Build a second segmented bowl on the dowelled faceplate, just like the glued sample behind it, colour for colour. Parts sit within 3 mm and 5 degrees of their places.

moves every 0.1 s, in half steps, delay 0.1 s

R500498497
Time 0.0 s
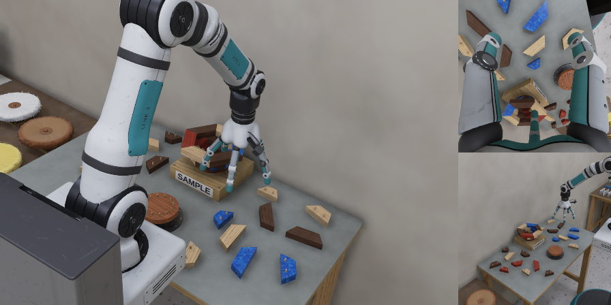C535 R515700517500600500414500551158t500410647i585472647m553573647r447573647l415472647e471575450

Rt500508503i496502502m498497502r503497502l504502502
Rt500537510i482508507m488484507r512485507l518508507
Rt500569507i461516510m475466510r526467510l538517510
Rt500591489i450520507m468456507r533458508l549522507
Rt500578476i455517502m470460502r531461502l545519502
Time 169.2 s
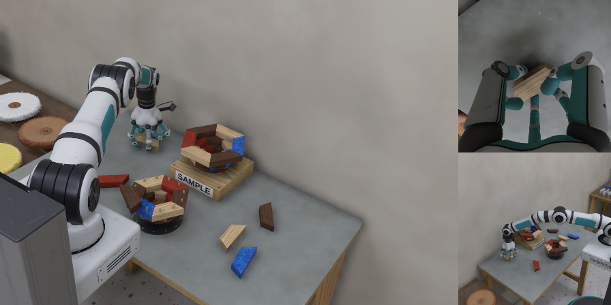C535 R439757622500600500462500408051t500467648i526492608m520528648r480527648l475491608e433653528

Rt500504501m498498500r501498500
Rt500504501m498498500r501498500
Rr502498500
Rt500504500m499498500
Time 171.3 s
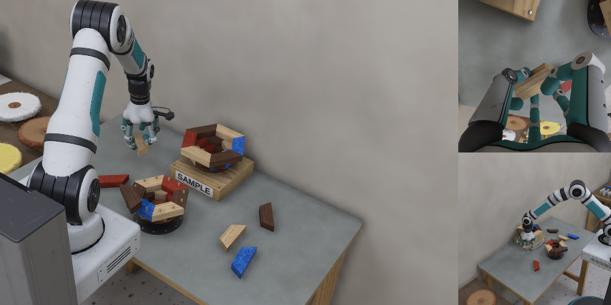C535 R440731581500600501404500472042t500474652i526492608m518525650r482525650l475491608e432605504

R506468380498576501500
R506474385497572500500
R504480396497566500500
R505488408498558501500
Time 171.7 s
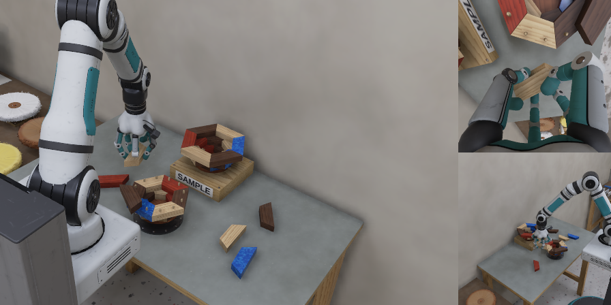C535 R441725557500600501403500526042t500474652i526492608m518525650r482525650l475491608e432591487

R507498424500546500500
R508508441499534498500
R506518465497520500500
R506526485
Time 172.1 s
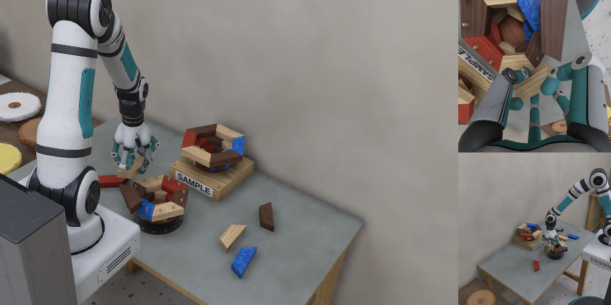C535 R442725542501600500416500555042t500474652i526492608m518525650r482525650l475491608e432585476

R506526495
R505520496
hold
hold
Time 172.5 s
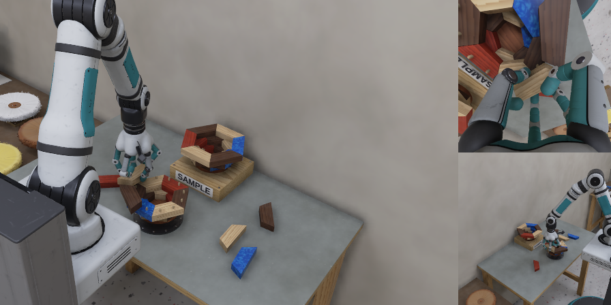C535 R443731541500600499417501556042t500474652i526492608m518525650r482525650l475491608e433587480

R500498497
hold
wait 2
R505500494
R511502492503498500500
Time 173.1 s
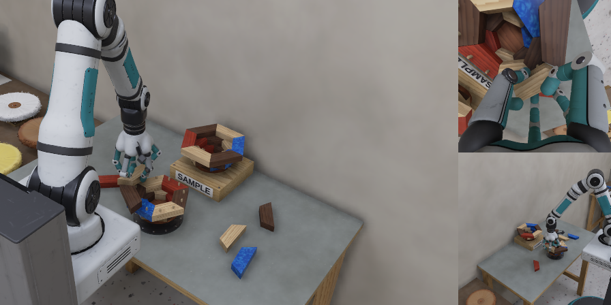C535 R443731541500600499417501556042t500474652i526492608m518525650r482525650l475491608e433587480

R510502493
R505502494500500500500
R500506497
R500508497
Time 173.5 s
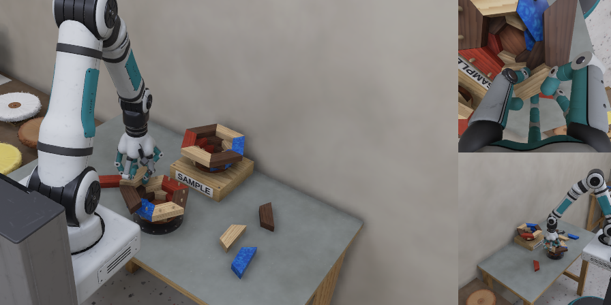C535 R445732540500600500417500555042t500474652i526492608m518525650r482525650l475491608e433587480

hold
hold
R500498497
hold
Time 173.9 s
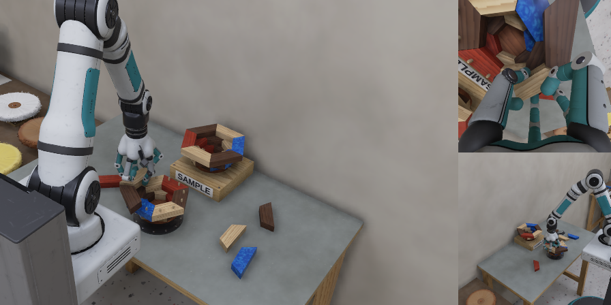C535 R445733540500600500417500555042t500474652i526492608m518525650r482525650l475491608e434588481

hold
hold
R500500497
R500504497
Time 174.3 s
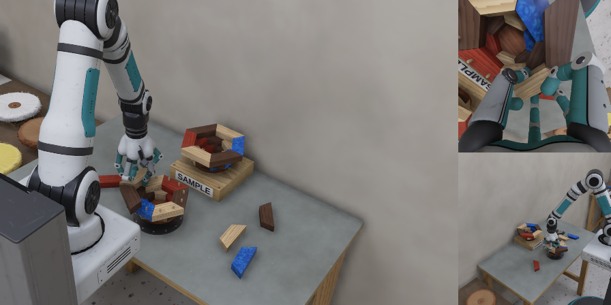C535 R445733540500600500417500555042t500474652i526492608m518525650r482525650l475491608e434588481

R500504497
R500502497
hold
hold
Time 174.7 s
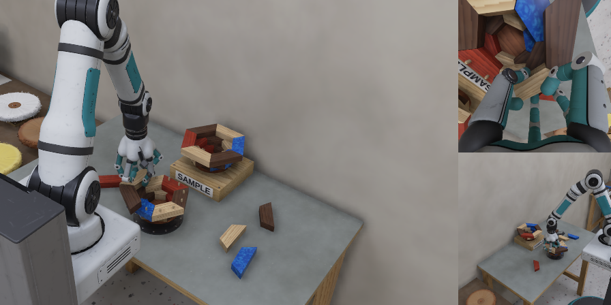C535 R445734540500600500417500555042t500474652i526492608m518525650r482525650l475491608e434588482

hold
Rt500497499m502503500r498503500
hold
Rt500497499
Rt500497499
